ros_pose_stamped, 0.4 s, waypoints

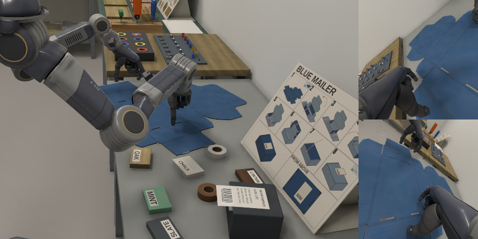R 574 -114 34, 0 0 -100, 57 82 0, 48, tips 15 2 124, 15 86 123, 6 44 75, -10 40 67, -21 39 60. L 584 213 44, -4 1 -100, -96 27 4, 50, tips 15 0 124, 15 -86 121, 7 -44 75, -10 -40 66, -21 -39 60. Base. Camera -151 -1119 649, 53 71 -45, 82 -57 7
right_pose: {position: {x: 0.5735, y: -0.1139, z: 0.0335}, orientation: {x: 0.297, y: 0.955, z: 0.002, w: 0.001}}
right_gripper: {position: 0.0476}
right_thumb: {thumb_x: 0.0152, thumb_y: 0.0021, thumb_z: 0.1241}
right_index: {index_x: 0.0154, index_y: 0.0858, index_z: 0.1226}
right_middle: {middle_x: 0.0061, middle_y: 0.0438, middle_z: 0.0747}
right_ring: {ring_x: -0.0099, ring_y: 0.0399, ring_z: 0.0665}
right_little: {little_x: -0.0215, little_y: 0.0391, little_z: 0.0600}
left_pose: {position: {x: 0.5843, y: 0.2127, z: 0.0445}, orientation: {x: 0.604, y: -0.797, z: -0.013, w: 0.012}}
left_gripper: {position: 0.0497}
left_thumb: {thumb_x: 0.0150, thumb_y: 0.0001, thumb_z: 0.1243}
left_index: {index_x: 0.0151, index_y: -0.0857, index_z: 0.1205}
left_middle: {middle_x: 0.0065, middle_y: -0.0437, middle_z: 0.0747}
left_ring: {ring_x: -0.0096, ring_y: -0.0399, ring_z: 0.0656}
left_little: {little_x: -0.0215, little_y: -0.0389, little_z: 0.0596}
base: {forward: 0.0000, left: 0.0000, turn_left: 0.000}

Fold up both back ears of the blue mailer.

right_pose: {position: {x: 0.5995, y: -0.1276, z: 0.0530}, orientation: {x: 0.314, y: 0.949, z: 0.009, w: 0.005}}
right_gripper: {position: 0.0374}
right_thumb: {thumb_x: 0.0153, thumb_y: 0.0119, thumb_z: 0.1131}
right_index: {index_x: 0.0154, index_y: 0.0831, index_z: 0.1157}
right_middle: {middle_x: 0.0061, middle_y: 0.0438, middle_z: 0.0749}
right_ring: {ring_x: -0.0099, ring_y: 0.0400, ring_z: 0.0667}
right_little: {little_x: -0.0213, little_y: 0.0391, little_z: 0.0601}
left_pose: {position: {x: 0.6095, y: 0.1887, z: 0.0548}, orientation: {x: 0.510, y: -0.860, z: 0.000, w: 0.005}}
left_gripper: {position: 0.0343}
left_thumb: {thumb_x: 0.0152, thumb_y: -0.0076, thumb_z: 0.1210}
left_index: {index_x: 0.0151, index_y: -0.0815, index_z: 0.1133}
left_middle: {middle_x: 0.0055, middle_y: -0.0437, middle_z: 0.0747}
left_ring: {ring_x: -0.0097, ring_y: -0.0399, ring_z: 0.0654}
left_little: {little_x: -0.0206, little_y: -0.0387, little_z: 0.0593}
